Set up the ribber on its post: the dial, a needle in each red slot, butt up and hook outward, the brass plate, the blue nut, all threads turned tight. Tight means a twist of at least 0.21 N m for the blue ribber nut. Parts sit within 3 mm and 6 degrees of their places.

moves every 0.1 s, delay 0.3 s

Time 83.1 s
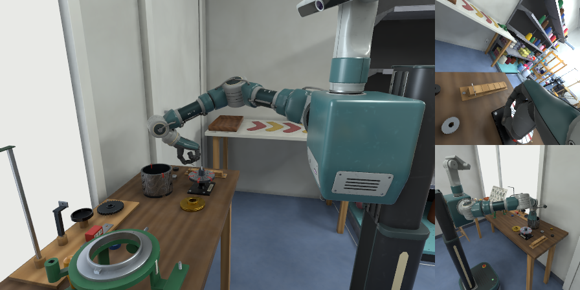C517 R473593496513599507591486538000t517540605i519553608m507544567r490541560l479541554e519519497

R501500483500549501500
R500500483500549501500
R500499484500549501500
R500499484500549501500
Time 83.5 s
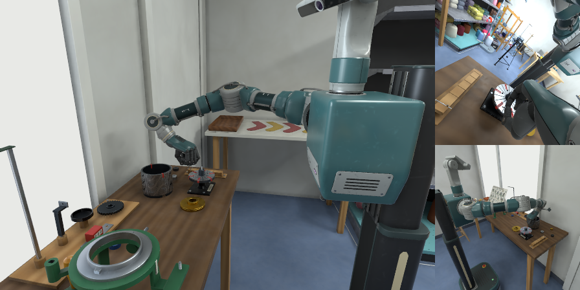C517 R472593489513599496594487470000t517540605i519553608m507544567r490541560l479541554e517524496

R501500484500546501500
R501501485500540501500
R501504489500528501500
R501506493500516501500
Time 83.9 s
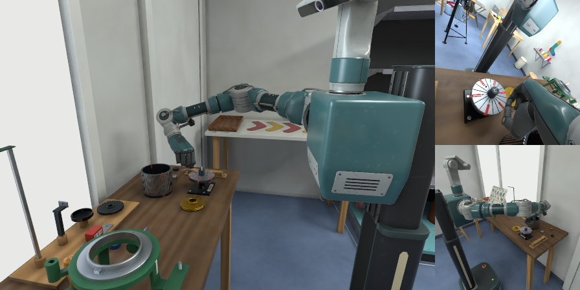C517 R471593482507599490552488416000t517540605i519553608m507544567r490541560l479541554e527526504

R500505496
R501502498
R501500499
hold
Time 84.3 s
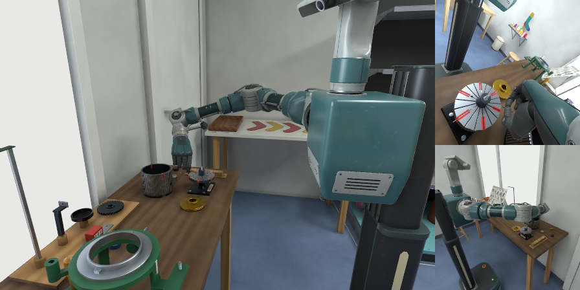C517 R471595479503599489520488403000t517540605i519553608m507544567r490541560l479541554e538527511

hold
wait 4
R504500500
R508502502501501500500
R514505505
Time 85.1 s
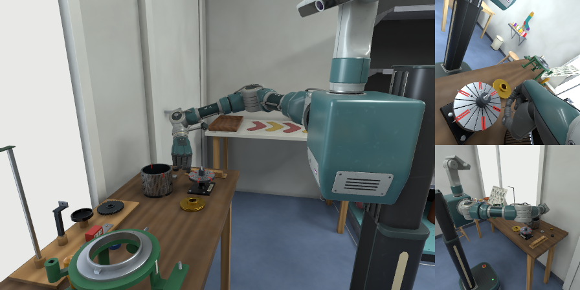C517 R471595479502599489520488403000t517540605i519553608m507544567r490541560l479541554e538527511

R517507506
R514507504
R507506501
hold
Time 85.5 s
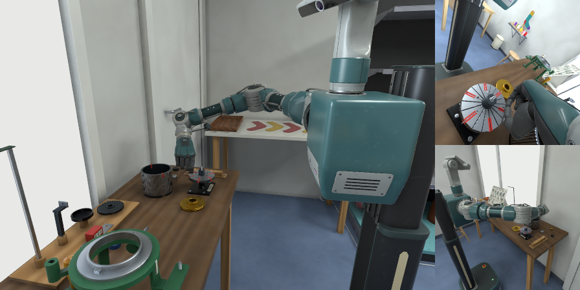C517 R475597480502599489519489402000t517540605i519553608m507544567r490541560l479541554e541527512

R501501499
R501500500
hold
R501500499
